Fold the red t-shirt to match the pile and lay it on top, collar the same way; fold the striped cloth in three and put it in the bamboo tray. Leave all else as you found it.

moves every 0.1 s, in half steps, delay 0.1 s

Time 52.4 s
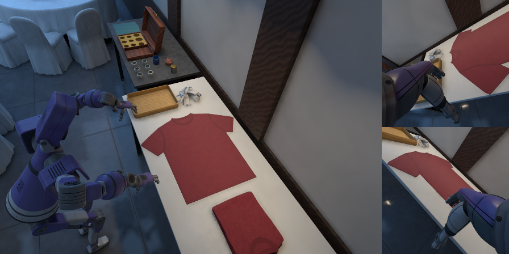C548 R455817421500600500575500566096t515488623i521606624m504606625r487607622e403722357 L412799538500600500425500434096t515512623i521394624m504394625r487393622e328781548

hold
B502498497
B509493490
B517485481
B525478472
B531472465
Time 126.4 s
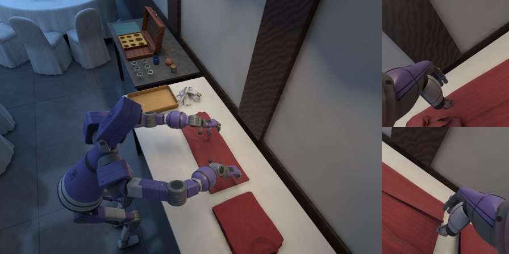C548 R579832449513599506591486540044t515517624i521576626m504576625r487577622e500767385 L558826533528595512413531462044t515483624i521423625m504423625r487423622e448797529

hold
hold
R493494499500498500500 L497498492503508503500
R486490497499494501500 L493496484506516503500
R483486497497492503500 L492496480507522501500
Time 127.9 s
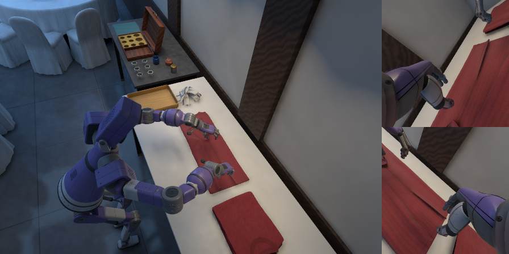C548 R563820446505600503579494561044t515517624i521576626m504576625r487577622e496759373 L550823515530594514408525530044t515483624i521423625m504423625r487423622e443795536

R472480494499488504500 L487496470510532504500
R475480494499488504500 L489496472510532504500
R475480494497488503500 L489496472508530503500
R476482496497488503500 L489496472508528503500
R476482496499490504500 L490496473508528503500
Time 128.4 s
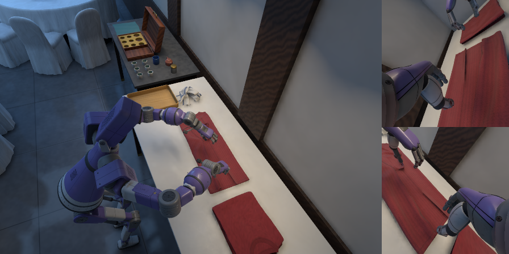C548 R557815444503600501572497569044t515517624i521576626m504576625r487577622e493757368 L547822508531594514418518555044t515483624i521423625m504423625r487423622e444793537

R479482496499490504500 L492496475507526504500
R480484494499490501500 L492496477507524504500
R482488496499492501500 L492496480506522503500
R484488499499494501500 L492498483506518503500
R492492500499496501500 L496498490504510501500
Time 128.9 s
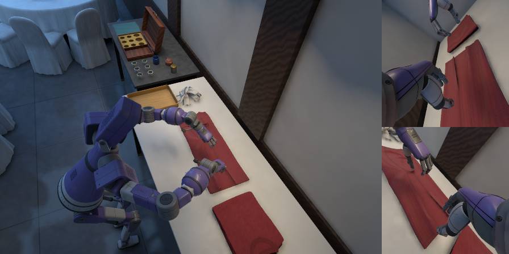C548 R551811443501600500567499575044t515517624i521576626m504576625r487577622e491756365 L545821502531594514432512572044t515483624i521423625m504423625r487423622e446792535

hold
hold
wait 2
R500500497
R501498493
R503494483499502501500
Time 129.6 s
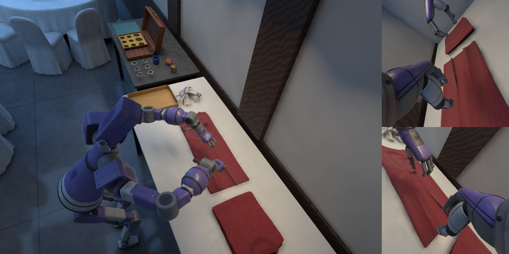C548 R551811442500600500566500575044t515517624i521576626m504576625r487577622e491756364 L545821502531594514433511573044t515483624i521423625m504423625r487423622e446791535

R503490472499506501500
R503488460499506501500
R504484448499508501500e480490472
R504480439499510501500e475488466
R500480432500510503500e470490462
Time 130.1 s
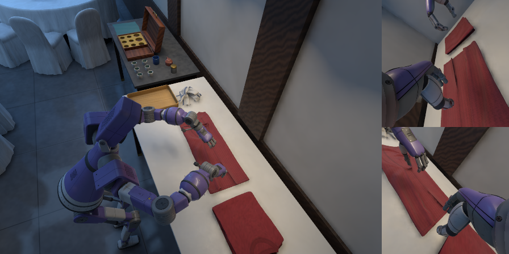C548 R552806428499600499572502570044t515517624i521576626m504576625r487577622e487754357 L545821502531594514433511573044t515483624i521423625m504423625r487423622e446791535

R495480424501510504500e466492457
R490480419503512506500e461492455 L500500500
R485484419506512509500e459502453
R479490419507512510500e458512452
R471496425511510511500e455518452
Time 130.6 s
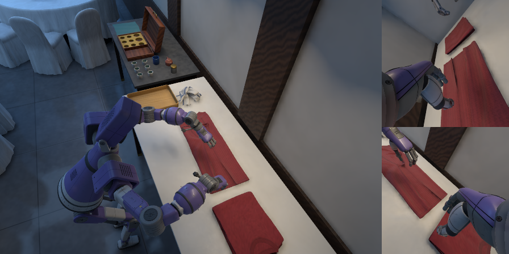C548 R549802409493600504578503562044t515517624i521576626m504576625r487577622e476755344 L545821502531594514433511573044t515483624i521423625m504423625r487423622e446791535

R465500433516508513500e452526452
R461506446520504514500e453534456
R455512460523502517500e461546463
R452518477524498516500e465556470
R453524493524492513500e472564477
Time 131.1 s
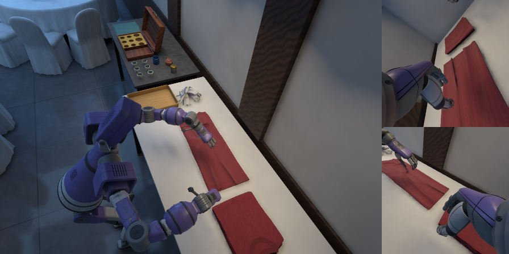C548 R536804396480595523580502560044t515517624i521576626m504576625r487577622e463766333 L545821502531594514433511573044t515483624i521423625m504423625r487423622e446792535

R456532507521484510500e480564486
R458542517513480507500e490568496 Le501502499
R462546530507476501500e499572504
R464544547506470497500e513568516
R464544561504466496500e520566523
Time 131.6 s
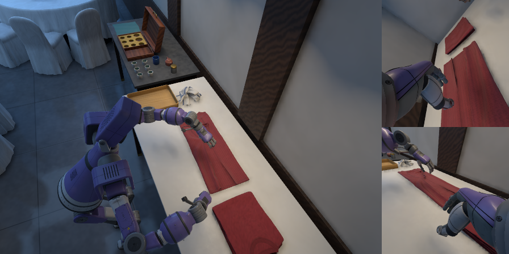C548 R524817404470591529564496577044t515517624i521576626m504576625r487577622e462786332 L545821502531594514433511573044t515483624i521423625m504423625r487423622e446792534

R466532573504464493500 Le499494504
R466524582504462490500
R464516589503458489500e541548547
R464508589501458487500e545534551
R464500589501458484500e546526552
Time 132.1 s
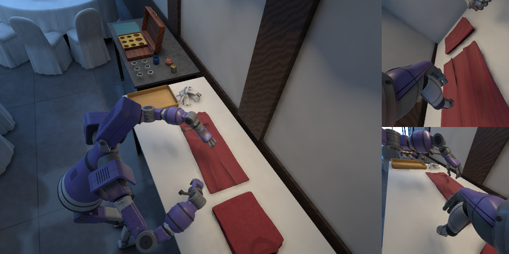C548 R514822427470594519529490595044t515517624i521576626m504576625r487577622e472800344 L545821502531594514433511573044t515483624i521423625m504423625r487423622e446791535

R464496583500458483500e546516552
R464492580499458482500e546510555
R464488575499460479500e544504555
R466488565497464480500e539498551
R469486556497468480500e537490548
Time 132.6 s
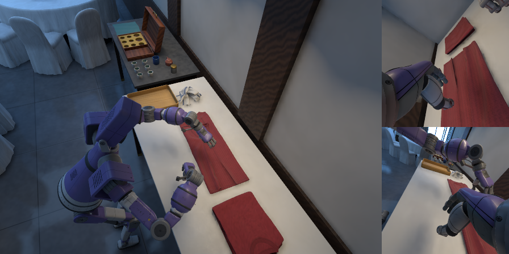C548 R506820446481598509493490599044t515517624i521576626m504576625r487577622e484802359 L545821502531594514433511573044t515483624i521423625m504423625r487423622e446791535

R472486548496470482500e532486544
R474488540494474483500e528486540
R477490534496476484500e523486534
R482492527497480486500e518486530
R487494518497486489500e513488521
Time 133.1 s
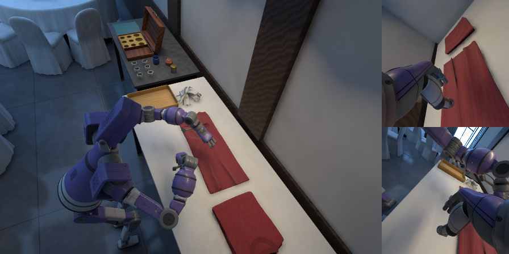C548 R499817457497600501467498594044t515517624i521576626m504576625r487577622e492798369 L545821502531594514433511573044t515483624i521423625m504423625r487423622e446791535

R490496513497490492500e510492516
R496498507499494496500e506494509
hold
hold
R500500500
hold
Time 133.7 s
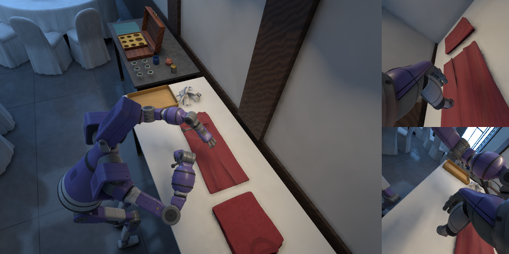C548 R499816458500600500463500593044t515517624i521576626m504576625r487577622e493797372 L545821502531594514433511573044t515483624i521423625m504423625r487423622e446791535

hold
B502498500
B506493500
B511487500
B516482500
B520477501
B523473501
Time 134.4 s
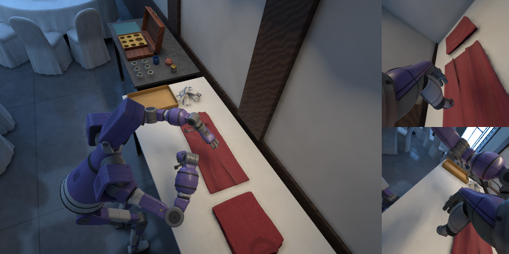C548 R506816454500600500463500593044t515517624i521576626m504576625r487577622e502797367 L552821498531594514433511573044t515483624i521423625m504423625r487423622e455791531

B526469501
B529467500
B530465500
B531464501
B530465501
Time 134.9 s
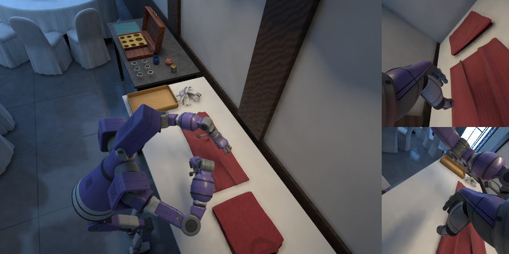C548 R530816443500600500463500593044t515517624i521576626m504576625r487577622e525797357 L576821487531594514432511573044t515483624i521423625m504423625r487423622e477791520

B528467501
B527468500
R500500500 B525472500
B522475501
B517480501
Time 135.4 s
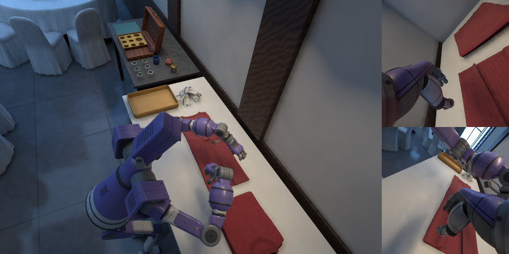C548 R548816434500600500463500593044t515517624i521576626m504576625r487577622e544797348 L594821479531594514432511573044t515483624i521423625m504423625r487423622e497791511

B513485500
B508490500
hold
hold
hold
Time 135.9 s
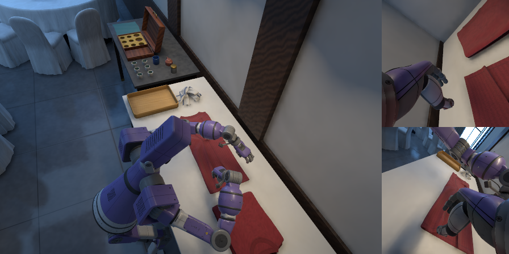C548 R555816431500600500462500593044t515517624i521576626m504576625r487577622e550797345 L601821475531594514432511573044t515483624i521423625m504423625r487423622e502791508

hold
hold
R496524507t500502500i500498500m500498500r500498500 L503516480501508504500t500498500i500502500m500502500r500502500
R489550517500498500500t500506499i500496499 L503532460503518508500t500495500m500501500
R486570520t500502500i500498500 L503550449503524511500t501486498i500507499m500503499
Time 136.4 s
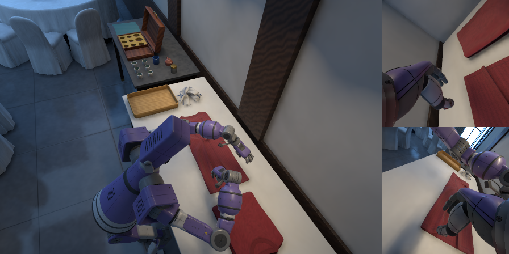C548 R554820433500600500462500593043t515518624i521575626m504576625r487576622e549799346 L601823473530595514435509576043t515482624i521424625m504424625r487424622e504792505

R489578520500498500500 L506560449501528513500t500497500i500502500m500501500
R490582516 L506566455503528511500t500503500i500499500
R493580510500498500500 L506568463504526510500i500497501
R496572507 L504568473504522507500i500499500
R499558504 L503560483503516503500
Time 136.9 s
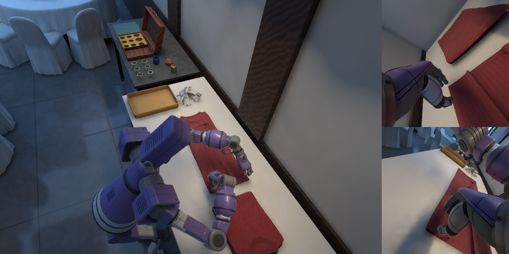C548 R551843437500600500460500592040t515520624i521574626m504574625r487575622e545809347 L602843460522597510457500590040t515480624i521426626m504425625r487425622e512795489

R500536500 L501536493
hold
L500500500500500500500
hold
hold
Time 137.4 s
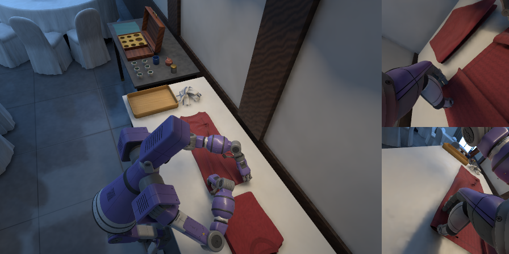C548 R551847437500600500460500592040t515520624i521574626m504574625r487575622e544811347 L602847459522597510460500592040t515480624i521426625m504425625r487425622e512796485

hold
R499502501 L500502500
R500504500 L501506501
R500506500 L503508500
R500506500 L501506499
R500506500 L500504500
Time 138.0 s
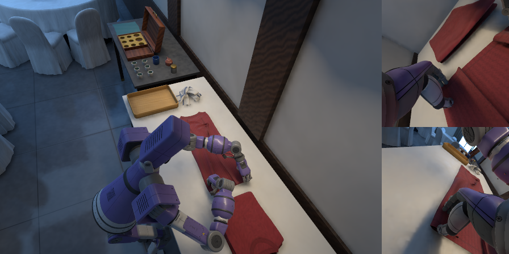C548 R551848437500600500460500592040t515520624i521574626m504574625r487575622e544811347 L603848459522597510460500592040t515480624i521426625m504425625r487425622e513796484

R500506500 L500506503
R500506500 L501506501
R500508500 L501506501
R500508500 L501506501i500499500
R500506500
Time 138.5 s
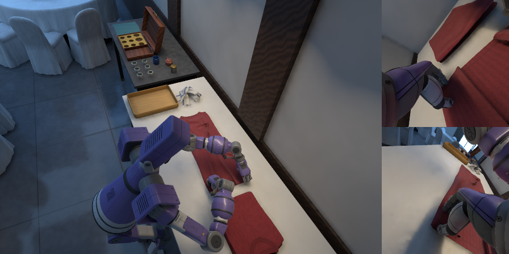C548 R551850437500600500460500592040t515520624i521574626m504574625r487575622e543812347 L603849459522597509460500592039t515480624i521427625m504425625r487425622e513796483

R500506500
L501506501i500499501
hold
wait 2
Rt500505500i500494500m500495500r500494500 Lt500495500i500505500m500505500r500506500
hold
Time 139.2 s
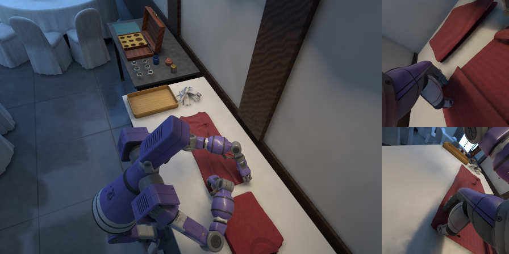C548 R551850437500600500460500592039t515520624i521573626m504573625r487574622e543812347 L603849459522597509460501592038t515480624i521427626m504426625r487426622e513796483

Ri500494500m500495500r500494500 Li500506500r500506500
Rt500505500i500494500m500495500r500494500 Lt500496500i500506500m500505500r500506500
Ri500494500m500495500r500494500 Lt500496500i500506500r500506500
Rt500505500i500493500m500495500r500494500 Lt500496500i500506500m500505500r500506500
Rt500505500i500493500m500495500r500494500 Lt500496500i501506500m500505500r500506499
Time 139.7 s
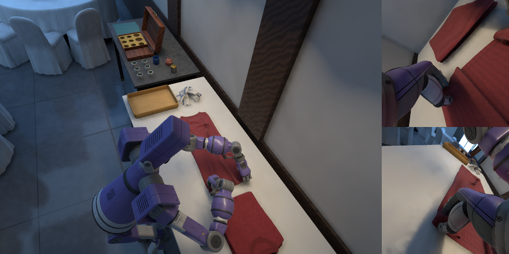C548 R551850437500600500460500592024t515526625i521564626m504565625r487563622e543812347 L603849459522597509460501592024t515474624i520435626m504435625r487437622e513796483

Rt500506500i500493499m500495500r500494500 L500508503t500495500i501506500m500505500r500506500
Rt500506500i500492499m500495500r500494500 Lt500495500i500507499m500505500r500506500
Rt500506500i500492499m500495500r500494500 Lt500495500i500507499m500505500r500505500
Rt501506500m500495500r500494499 L499508501t500495500i500507500m500505500r500506500
Rt501507500i500493500m500495500r500494499 Lt500494500m500505500r500506500
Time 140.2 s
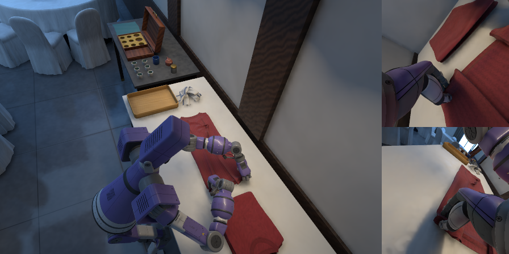C548 R551850437500600500460500592012t514531625i521557626m504559626r487555622e543812347 L603849459522597509460501592012t515469625i521442626m504442625r487445622e513796483

Rt501508499i500493499m500494499r500494500 Lt500494500i500506500m500505500r500506500
Rt501503499i500492499m500494500r500495500 Lt500493500i500508499m500505500r500506500
Ri499495499m500494500r501495500 Lt500493499i500508498m500505500
Rm500494500 Lt500492499i500503499m500505500
Rm500493499 Lt500491499m500506500
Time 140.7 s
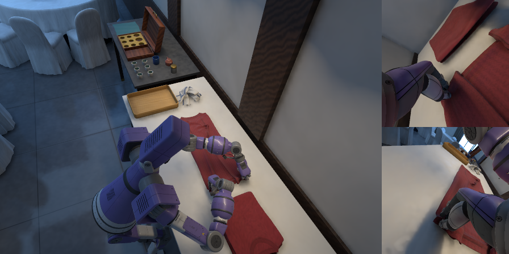C548 R551850437500600500460500592007t514531625i521553626m504552626r487549622e544812347 L603849459522597509460501592001t515464625i521447626m504448626r487453622e513796483

Rt502520494i499488496m500495497 Lt501489497i499507498m500503499
R501506499t504536486i498479491m501491494 Lt503473489i498518493m501508495
Rt507547476i497473486m502488492 L500508503t505459478i497527487m501513492
Lt506456474i497529485m501514492
Rt507545476
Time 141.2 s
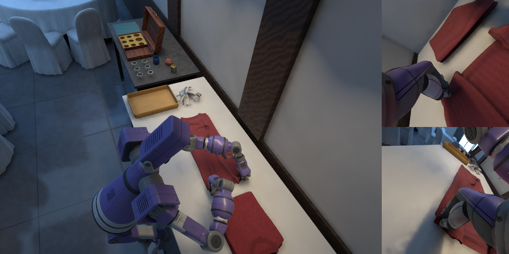C548 R551850437500600500460500592003t514533625i522550626m501551625r488548622e544812347 L603849459522597509460500592000t516462625i522448626m509449626r487453622e513796483

Ri496473486m504487493
Rt507545476
Rm504486493
Rt507546476
R500500500 L499500504
R497486506 L496488510
R494472511i496473485 L494474514
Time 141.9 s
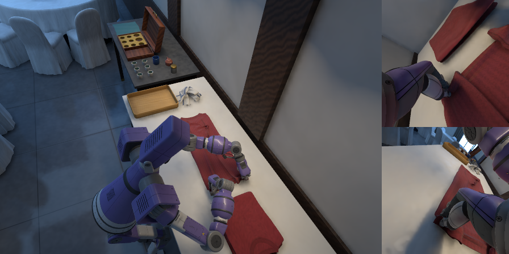C548 R551848438500600500460500592002t514534625i522550626m503551627r488549623e544811347 L603848460522597510460500592000t516461625i521448626m507448626r487453622e513796485

R493460516 L493462518
R491456520 L491456520
R490456521m503485491 L490456524
R490454524 L490456527
R489454528 L487454530
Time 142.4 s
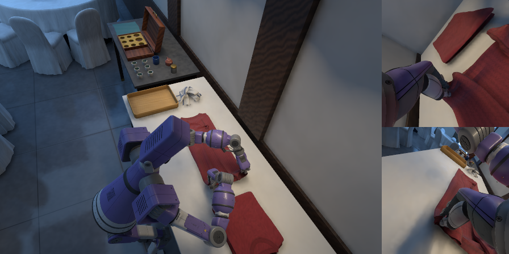C548 R549837443500600500460500592002t513534625i522551626m502551626r488549623e548808353 L600837466522597510460500592000t516461625i521448626m507448626r487453622e510793493

R486454534 L486454534
R486456537 L486456537
R486456537 L484456538
R484456538 L483458540
R484460541 L483462540
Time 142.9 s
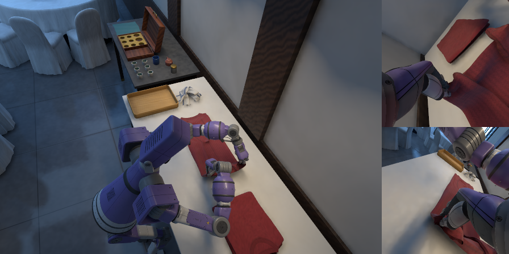C548 R545824453500600500460500592002t513534625i522551626m501551626r488549622e552804365 L596824476522597510460500592000t516461625i521448626m507448626r487453622e507789501

R484464541 L483464540
R484468541 L483468540e487480527
R486472540 L484472538
R486474540 L486474537
R487478535 L486478531
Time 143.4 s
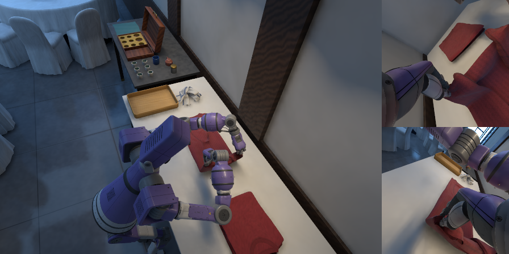C548 R541815464500600500460500592002t513534625i522551626m501551626r488549622e554799378 L591815487522597510460500592000t516461625i521448626m507448626r487453622e503784508

R490484527 L489484525
R496492513 L496492513
R499498501
hold
hold
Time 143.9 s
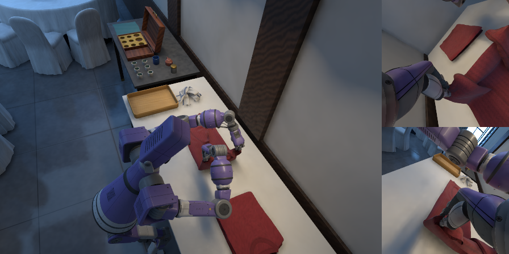C548 R539813468500600500460500592002t513534625i522551626m501551626r488549622e554798382 L590813490522597510460500592000t516461625i521448626m507448626r487453622e502783509

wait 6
B500501500
B500504500
B500508500
B500512500
B500516500
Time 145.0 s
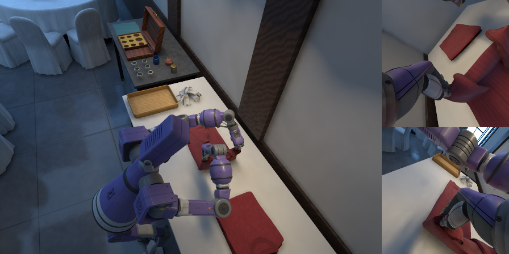C548 R538813471500600500460500592002t513534625i522551626m501551626r488549622e553798384 L588813494522597510460500592000t516461625i521448626m507448626r487453622e501783512

L499500501 B500519500
B500522500
B500526500
B500529500
B500531500
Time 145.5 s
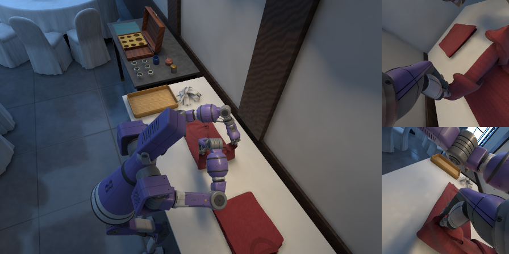C548 R533813482500600500460500592002t513534625i522551626m501551626r488549622e548798396 L584813505522597510460500592000t516461625i521448626m507448626r487453622e496783524

B500533500
B500535500
B500536500
B500537500
B500537500
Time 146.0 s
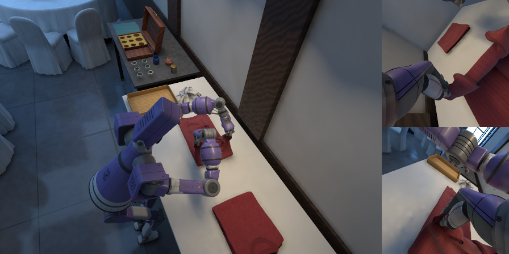C548 R524813502500600500460500592002t513534625i522551626m501551626r488549622e540798414 L575813525522597510460500592000t516461625i521448626m507448626r487453622e488783542

B500538500
B500538500
B500537500
B500536500
B499533500
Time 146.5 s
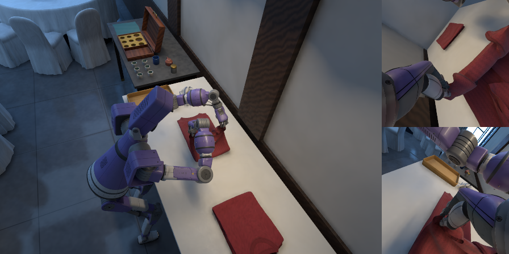C548 R517813519500600500460500592002t513534625i522551626m501551626r488549622e532798433 L567813542522597510460500592000t516461625i521448626m507448626r487453622e480783561

B499532500
B500530500
B501527500
B500524500
B500520500
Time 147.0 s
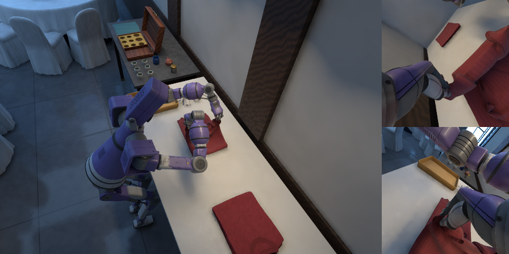C548 R510813535500600500460500592002t513534625i522551626m501551626r488549622e525798447 L561813557522597510460500592000t516461625i521448626m507448626r487453622e473783575

B500518500
B500514500
B500510500
B500505500
hold
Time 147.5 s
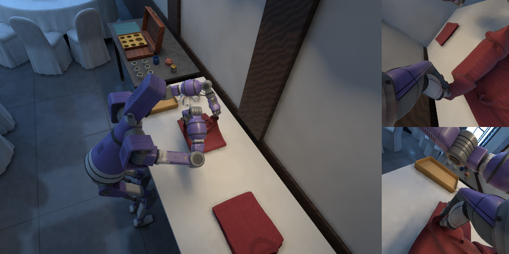C548 R507813540500600500460500592002t513534625i522551626m501551626r488549622e523798453 L558813562522597510460500592000t516461625i521448626m507448626r487453622e470783581

hold
hold
hold
hold
hold
hold
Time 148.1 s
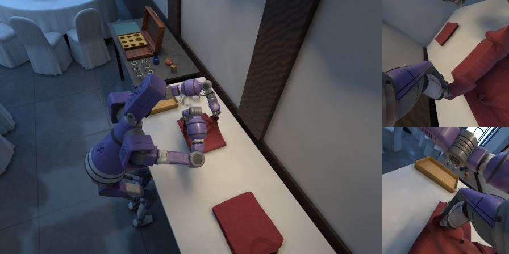C548 R508813540500600500460500592002t513534625i522551626m501551626r488549622e523798453 L558813562522597510460500592000t516461625i521448626m507448626r487453622e470783581

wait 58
R497506511 L496506510
R491510523 L491512523
R489514531 L487514530
R489516531 L487516530
R487520532 L487520532
